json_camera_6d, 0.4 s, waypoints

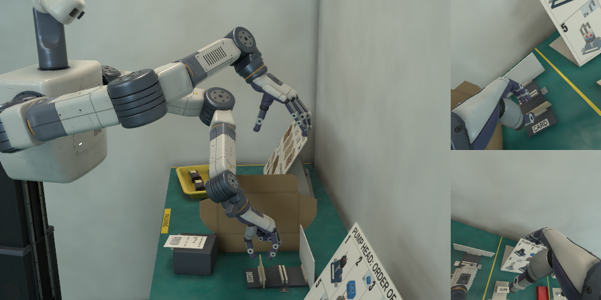R 133 -52 1354, 2 95 31, 97 6 -24, 96, tips 15 -12 123, 21 106 124, 4 106 125, -13 107 122, -28 104 102. L 99 285 1552, 1 95 31, -100 2 -2, 28, tips 15 -26 124, 23 -68 126, 7 -68 126, -10 -40 66, -21 -39 60. Base. Camera 846, -2 -95 -31
{"right": {"position": [0.133, -0.052, 1.354], "rotation": [0.250, -0.306, 0.919, 0.968, 0.059, -0.244], "gripper": 0.096, "thumb": [0.015, -0.012, 0.123], "index": [0.021, 0.106, 0.124], "middle": [0.004, 0.106, 0.125], "ring": [-0.013, 0.107, 0.122], "little": [-0.028, 0.104, 0.102]}, "left": {"position": [0.099, 0.285, 1.552], "rotation": [0.029, 0.311, -0.950, -1.000, 0.019, -0.024], "gripper": 0.028, "thumb": [0.015, -0.026, 0.124], "index": [0.023, -0.068, 0.126], "middle": [0.007, -0.068, 0.126], "ring": [-0.010, -0.040, 0.066], "little": [-0.021, -0.039, 0.060]}, "base": [0.000, 0.000, 0.000]}

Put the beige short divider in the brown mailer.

{"right": {"position": [0.133, -0.051, 1.354], "rotation": [0.250, -0.306, 0.919, 0.968, 0.059, -0.244], "gripper": 0.096, "thumb": [0.015, -0.012, 0.123], "index": [0.021, 0.106, 0.124], "middle": [0.004, 0.106, 0.125], "ring": [-0.013, 0.107, 0.122], "little": [-0.028, 0.104, 0.102]}, "left": {"position": [0.102, 0.303, 1.557], "rotation": [0.028, 0.310, -0.950, -0.999, 0.031, -0.020], "gripper": 0.017, "thumb": [0.015, -0.031, 0.124], "index": [0.023, -0.062, 0.126], "middle": [0.007, -0.062, 0.126], "ring": [-0.010, -0.040, 0.066], "little": [-0.022, -0.039, 0.059]}, "base": [0.000, 0.000, 0.001]}
